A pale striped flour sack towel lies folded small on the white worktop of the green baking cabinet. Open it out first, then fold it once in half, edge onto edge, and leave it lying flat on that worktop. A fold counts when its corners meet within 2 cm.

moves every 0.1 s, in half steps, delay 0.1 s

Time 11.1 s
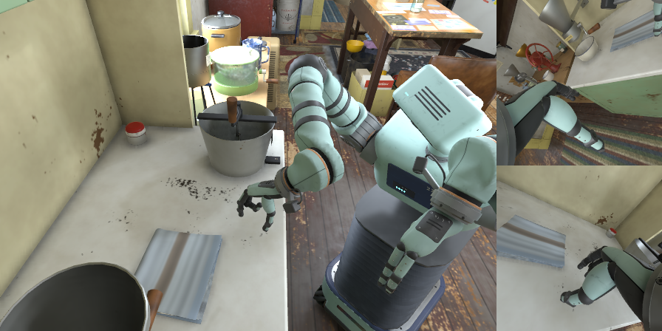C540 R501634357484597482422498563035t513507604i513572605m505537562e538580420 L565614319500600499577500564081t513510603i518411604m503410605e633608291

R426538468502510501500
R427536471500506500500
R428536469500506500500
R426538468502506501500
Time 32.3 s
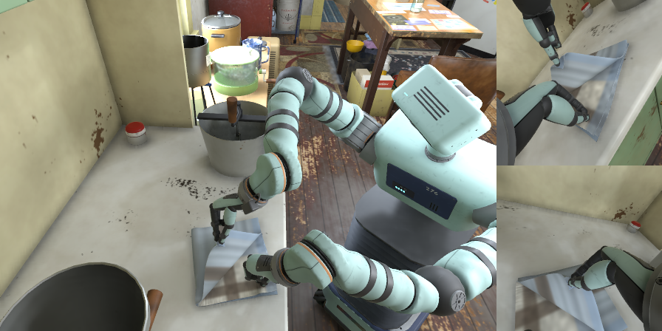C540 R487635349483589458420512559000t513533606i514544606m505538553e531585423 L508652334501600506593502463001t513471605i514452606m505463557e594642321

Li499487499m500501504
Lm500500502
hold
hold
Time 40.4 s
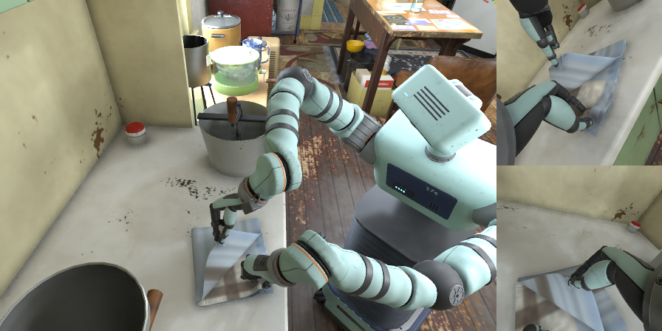C540 R487635349483589458420512559000t513533606i514544606m505538553e531585423 L508652334502600505591500460007t513476605i513450606m505463563e593640323

Lt500495500i501506500
Lt500495500i501506499
Lt500494500i501506499
Lt500494500i501506498
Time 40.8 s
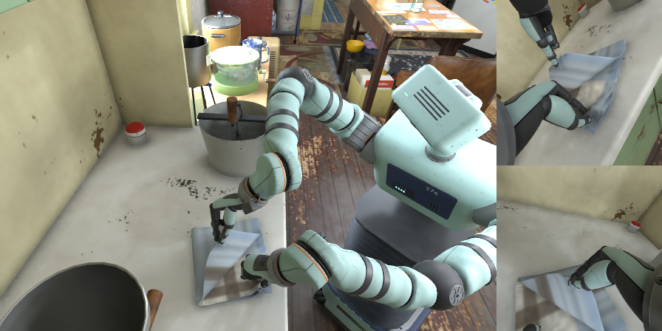C540 R487635349483589458420512559000t513533606i514544606m505538553e531585423 L508652334502600505591500460000t513471605i514455606m505463563e593640323

Lt500493500
Lt500492499
Lt500493498i500504499m500500499
Lt501489496i501509497m500500497
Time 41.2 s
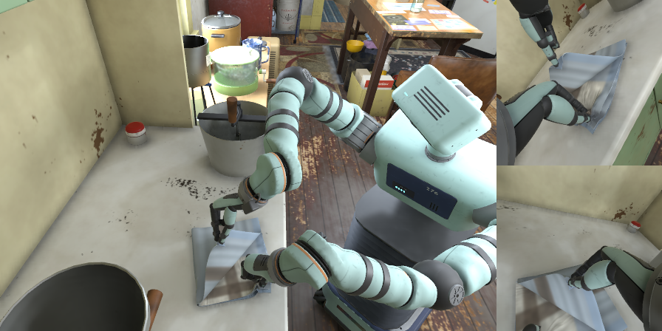C540 R487635349483589458420512559000t513533606i514544606m505538553e531585423 L508652334502600505591500460000t512468606i515456606m505463563e593640323

Lt501488496i501511496
Lm500500497
Lm500500497
hold
Lm500500497
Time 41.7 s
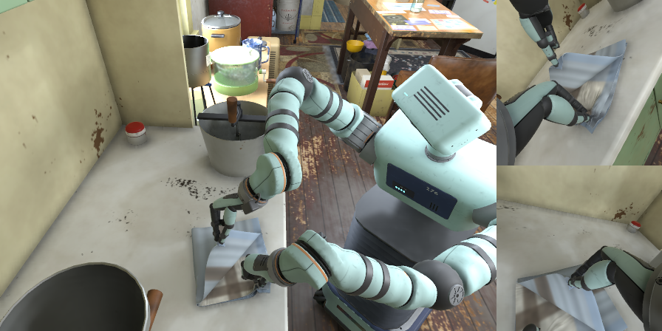C540 R487635349483589458420512559000t513533606i514544606m505538553e531585423 L508652334502600505591500460000t512468606i514457606m505463558e593640323

L501500498
L501490498m500500497
L500476496
L502470496m500500498
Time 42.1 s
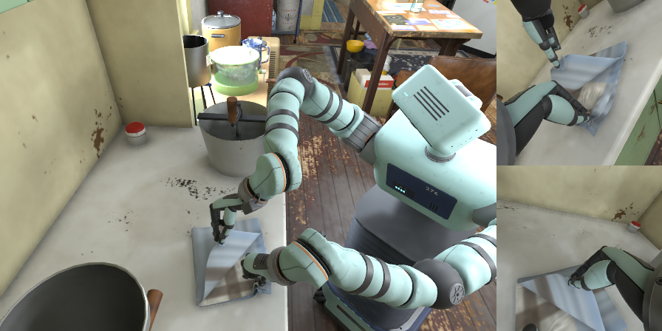C540 R487635349483589458420512559000t513533606i514544606m505538553e531585423 L507650334502600505591500460000t512468606i514457606m505463555e593639323

L503472499m500500498
L501482498m500499498
hold
hold
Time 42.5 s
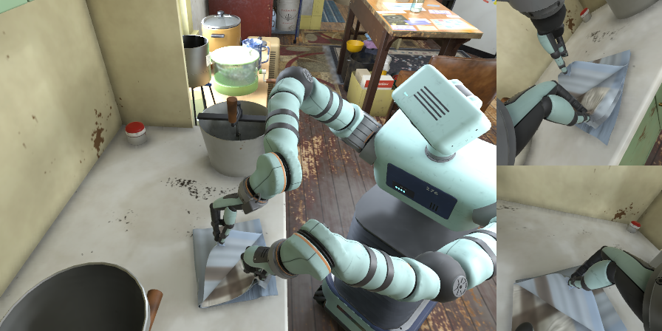C540 R487635349483589458420512559000t513533606i514544606m505538553e531585423 L507645334502600505591500460000t512468606i514457606m505463553e592634324

hold
hold
L501512498
L501526498
L501530498
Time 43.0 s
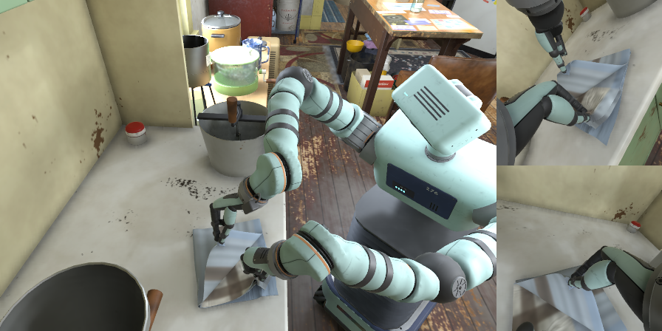C540 R487635349483589458420512559000t513533606i514544606m505538553e531585423 L507647334502600505591500460000t512468606i514457606m505462553e592635324

L502528496
L504518497t501493497i501506498m500501502
Lt501501499i500497500m500500505
Lt501506499i499490500m500502507
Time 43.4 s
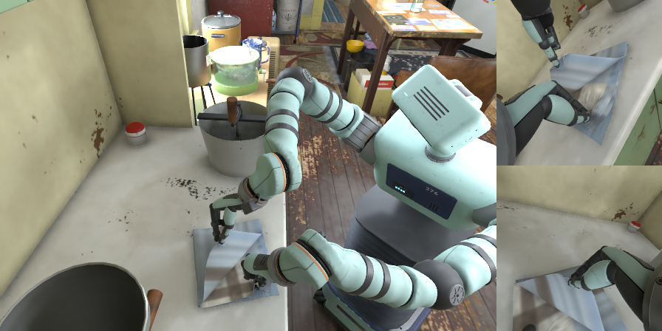C540 R487635349483589458420512559000t513533606i514544606m505538553e531585423 L508652334502600505591500460000t512469605i514457606m505463554e593640323

Lt501507499i499487500m500501507
Li499490500m500500505
Lt500503500i499496500m500500502
Lm500500502
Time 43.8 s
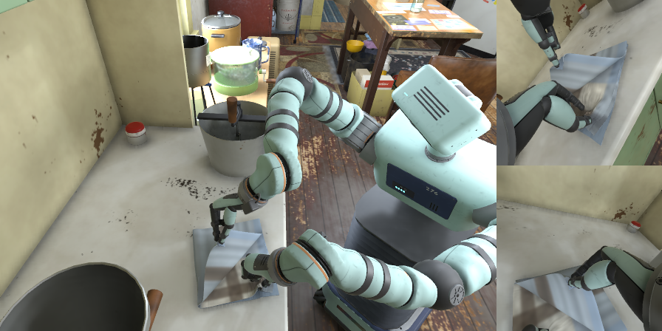C540 R487635349483589458420512559000t513533606i514544606m505538553e531585423 L508652334502600505591500460008t513475604i513446605m505464561e593640323

Li500501500m500500501
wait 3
L501502498t500497500i500503500
Lt500495500i500505500
Li501506500
Lt500495500i501506500
Lt500495500i501506500
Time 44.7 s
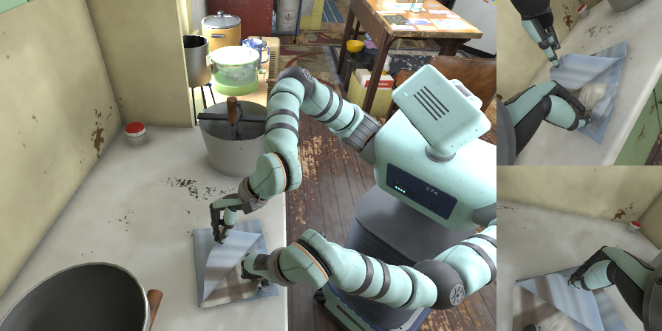C540 R487635349483589458420512559000t513533606i514544606m505538553e531585423 L508652334502600505591500460002t513472605i513450606m505464562e593640323

Lt500495500i501506500
Lt500495500i501506499
Lt500495500i501506498
Lt500493500i501506498
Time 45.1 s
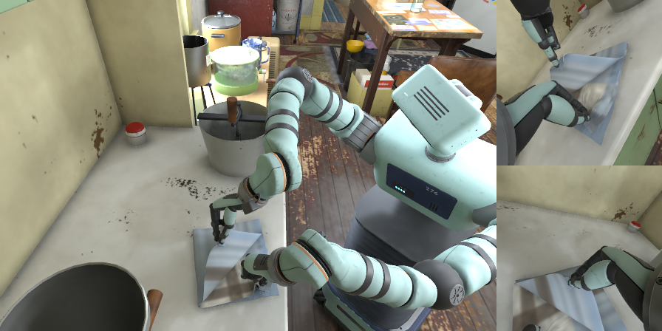C540 R487635349483589458420512559000t513533606i514544606m505538553e531585423 L508652334502600505591500460000t513468605i514455606m505464562e593640323

Lt500495499i500504499
Lt501489496i501509497m500500499
Lt501485495i502513495m500500497
hold
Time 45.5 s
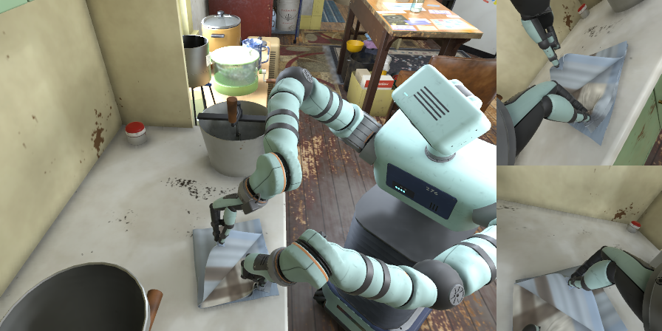C540 R487635349483589458420512559000t513533606i514544606m505538553e531585423 L508652334502600505591500460000t512469606i514457605m505463562e593640323

Lm500500497
Lm500500497
hold
Lm500500497
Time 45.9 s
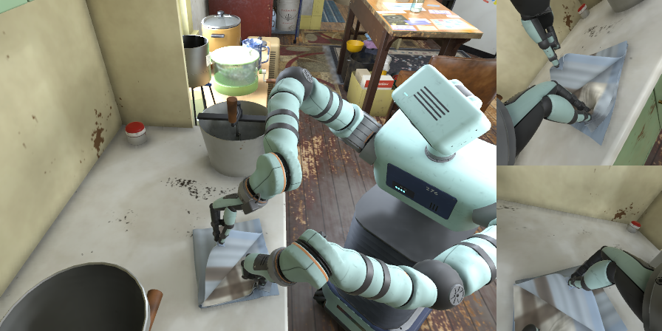C540 R487635349483589458420512559000t513533606i514544606m505538553e531585423 L508652334502600505591500460000t515468606i519458606m505463558e593640323

hold
L501492498m500500497
L501480498
L501472498m500500498
L501472498m500499498
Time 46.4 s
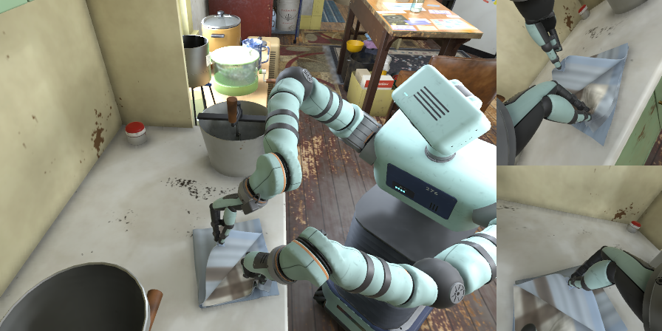C540 R487635349483589458420512559000t513533606i514544606m505538553e531585423 L508649334502600505591500460000t515468606i519458606m505463555e592636323

L502482496
hold
hold
hold
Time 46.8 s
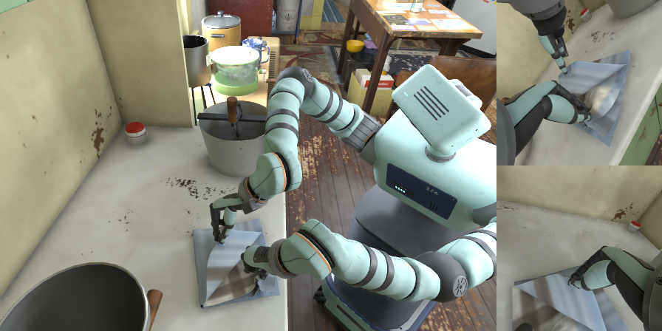C540 R487635349483589458420512559000t513533606i514544606m505538553e531585423 L508645334502600505591500460000t515468606i519458606m505462553e592634324

L501500498
Li497511495
R482486504500508504500t500512496 L498484508505494503500
R457466515498518508500i501489496 L491462520512486507500
R445454522496524511500 L488448525516482509500
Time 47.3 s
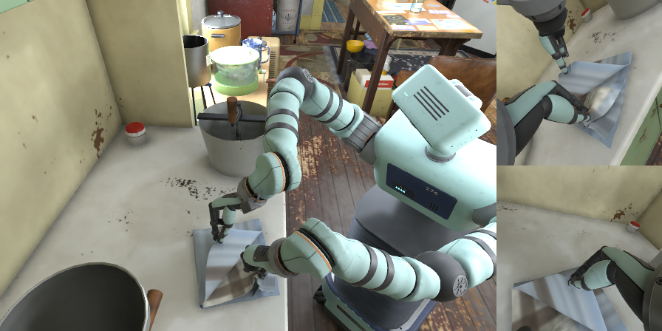C540 R485634350481589458421511561000t513533606i514544606m505538553e532585423 L507644334501600507592501461000t512468606i515456606m505462553e592634324

R440452522498526512500m500500501e491510504 L489446528518482508500t502487496
R440454522498526512500i502490496e489514499 L489448528518480508500m500500501
R440454522498524512500 L487450527516480509500
R441454520498524512500 L488448525516482509500
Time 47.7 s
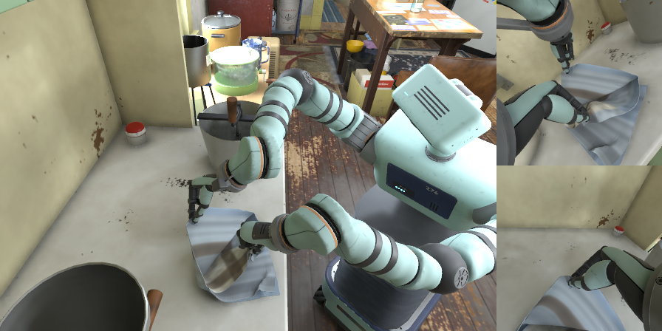C540 R470622356464585462435507576000t513533605i514544606m505538553e532586421 L503630342492598520597512478000t511467606i514456606m505462553e591629326

R441452520498526512500 L490444526518480510500
R445452522497524514500 L493444528518480510500i502512496
R450450525497518514500 L499444531516482509500
R458446531495512513500t500511497 L507440538516482509500
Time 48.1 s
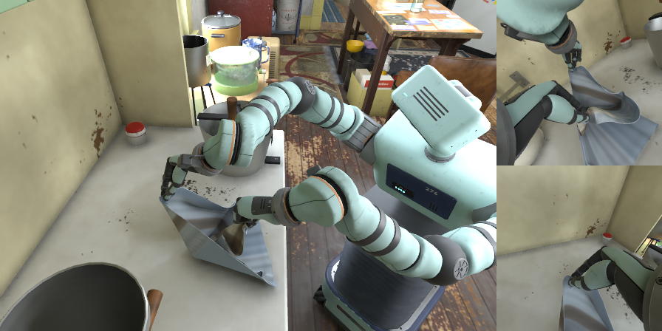C540 R458613361452581467448504585000t513533605i514544606m505538554e532589415 L501619348483594529598520493000t511467606i514456606m505462554e591626328

R466440536492506514500 L515434540518480510500
R470436538491502513500 L520432543518480508500
R473436537491500513500 L522430544517480507500e500464516
R473440537491500513500 L522430544516482509500e506456510
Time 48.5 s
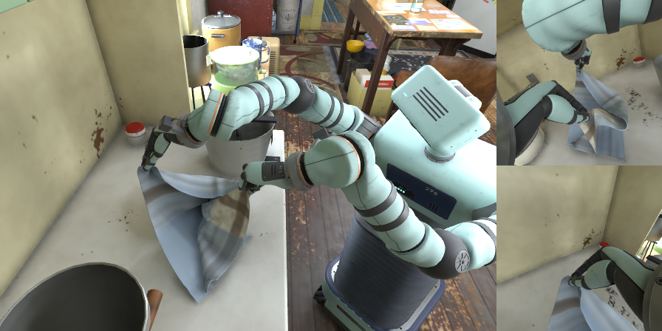C540 R450599370443574466453504588000t513534606i514545606m505538554e532588417 L503604358472588537596526510000t511467606i514456606m505462554e591622329

R473438537491500513500 L522430542518482510500e511448504
R473440540491500513500 L522432542518480508500e511448513
R475440541491500513500 L525434546518480508500
R478442547494504511500 L530438553516482509500
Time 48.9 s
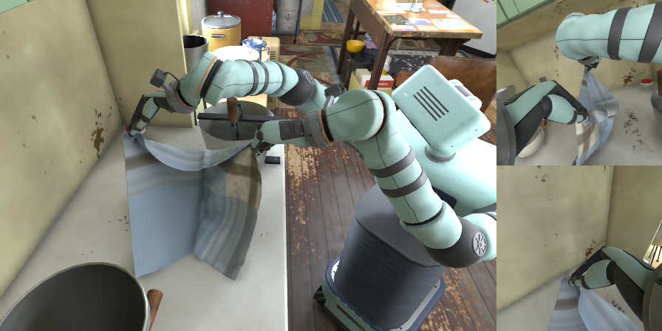C540 R443583381435565459452507587000t513534606i514545606m505538554e532584423 L508586370459580543590530531000t511467606i514456606m505462554e594610330

R486450554501508507500 L535444560516482509500
R493456558503510506500 L541450566518482508500
R497458563503510506500e490494538 L547454572518480508500e512448536
R498460565504510505500e491498536 L548454574516480509500e515442543
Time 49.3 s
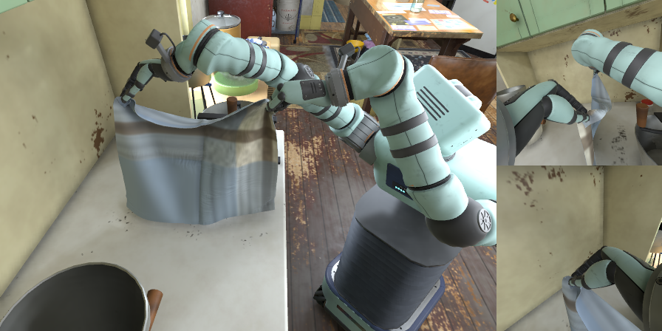C540 R440573392430561462456505589000t513534606i514545606m505538554e533583425 L514574383449572546584531545000t511467606i514456606m505462554e594604334

R498462565505512503500e497496526 L547454572516482509500e514448558
R499472543505508503500 L535470549513488505500
R499490513 L515490515
hold
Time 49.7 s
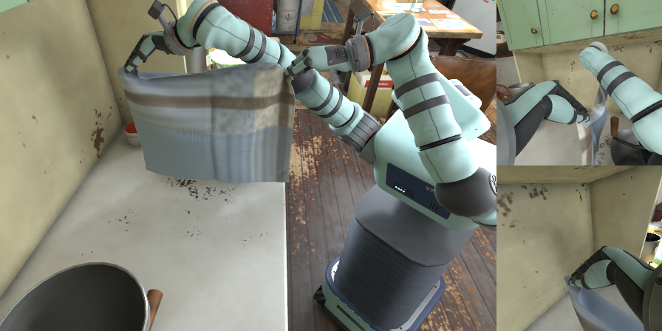C540 R440565406426560469462501592000t513534606i514545606m505538554e533581430 L524565399438564546575530559000t511467606i514456606m505462554e597594341

R497502494500502500500
L501500498500500500500
L503500499
hold
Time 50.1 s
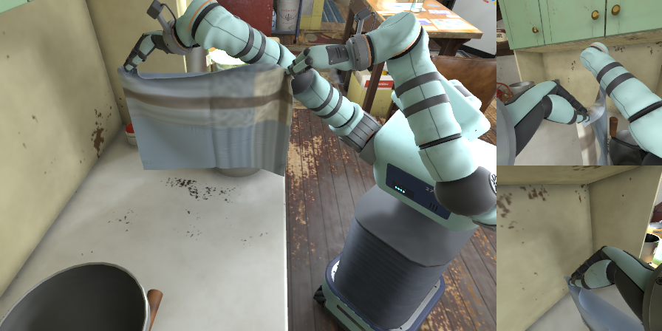C540 R439565406426560470463501593000t513534606i514545606m505538554e532581429 L524565399438564546575530559000t511467606i514456606m505462554e597594341

hold
hold
R498502495 L499502493
hold
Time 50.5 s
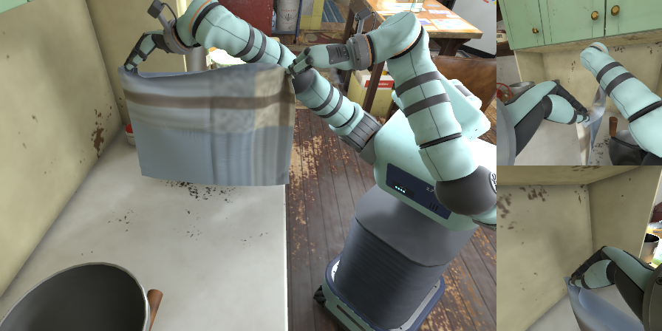C540 R440565406426560470463501593000t513534606i514545606m505538554e532581429 L524565399438564546575530559000t511467606i514456606m505462554e597594341

hold
R500498496
hold
hold
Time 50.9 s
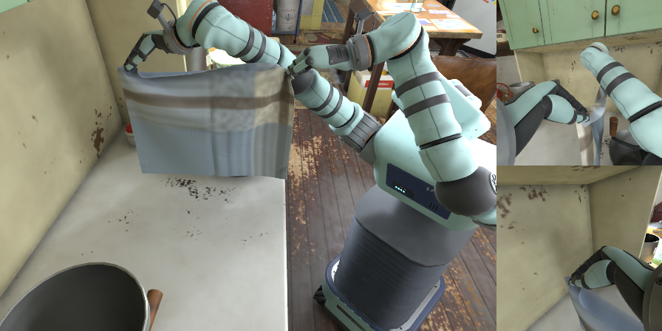C540 R440565406426560470463501593000t513534606i514545606m505538554e533582429 L524565398438564546575530559000t511467606i514456606m505462554e597594341

hold
hold
hold
hold
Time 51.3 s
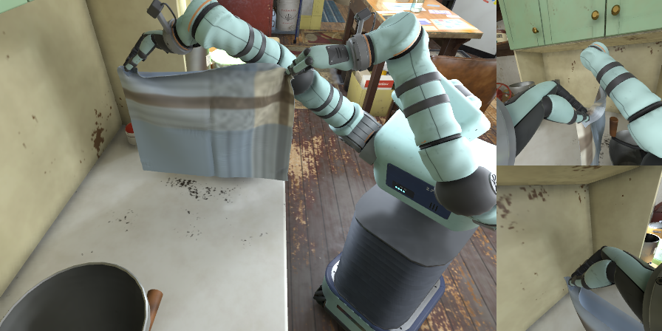C540 R440565406426560470463501593000t513534606i514545606m505538554e533582429 L524565398438564546575530559000t511467606i514456606m505462554e597594341

hold
hold
hold
hold
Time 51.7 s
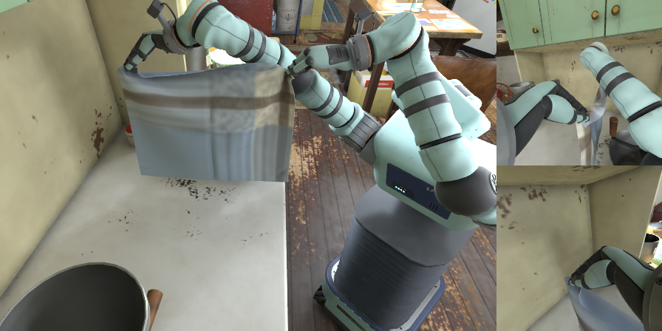C540 R440565406426560470463501593000t513534606i514545606m505538554e533582429 L524565398438564546575530559000t511467606i514456606m505462554e597594341

hold
hold
hold
hold
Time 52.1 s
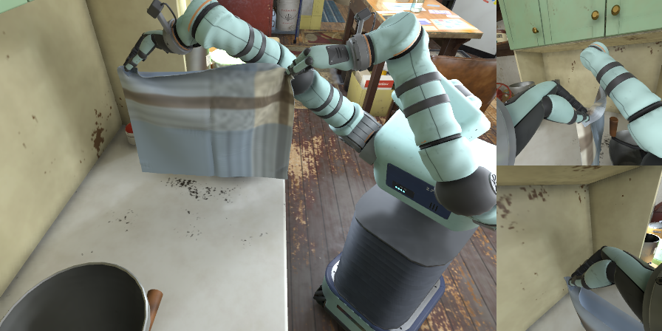C540 R440565406426560470463501593000t513534606i514545606m505538554e533582429 L524565398438564546575530559000t511467606i514456606m505462554e597594341

hold
hold
hold
hold
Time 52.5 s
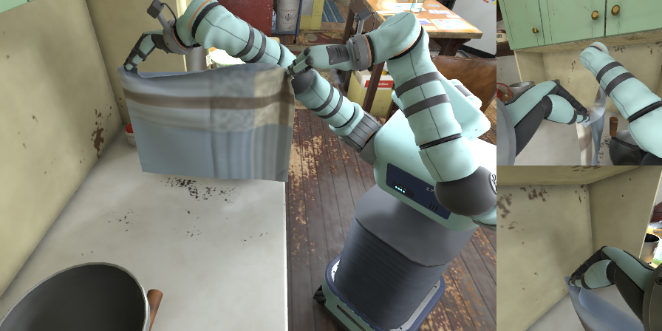C540 R440565406426560470463501593000t513534606i514545606m505538554e533582429 L524565398438564546575530559000t511467606i514456606m505462554e597594341

hold
hold
hold
hold
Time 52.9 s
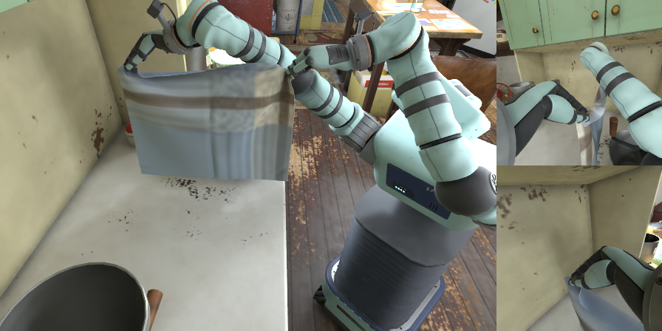C540 R440565406426560470463501593000t513534606i514545606m505538554e533582429 L524565398438564546575530559000t511467606i514456606m505462554e597594341

hold
hold
hold
hold
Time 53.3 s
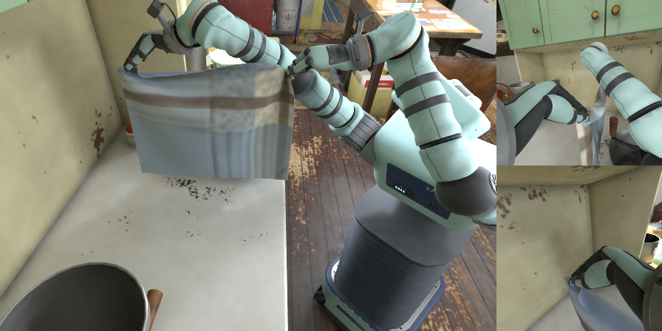C540 R440565406426560470463501593000t513534606i514545606m505538554e533582429 L524565398438564546575530559000t511467606i514456606m505462554e597594341

hold
hold
hold
hold
R497534485507514499500 L498534487504502497500
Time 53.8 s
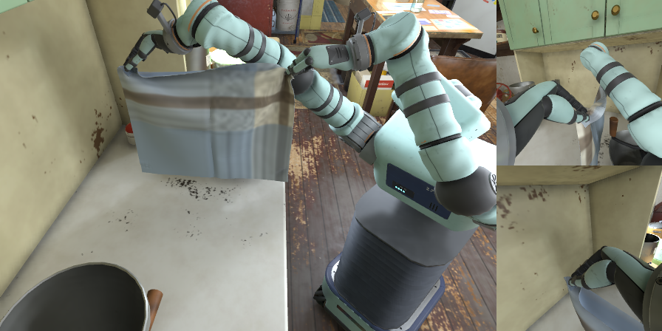C540 R440565406426560470463501593000t513534606i514545606m505538554e533582429 L524565398438564546575530559000t511467606i514456606m505462554e597594341

R493566471514526499500 L495568477505506496500
R487572454511520501500 L490574456505508496500
R488564443503512504500 L491562442505508496500
R494554437496506507500 L495554438505508496500
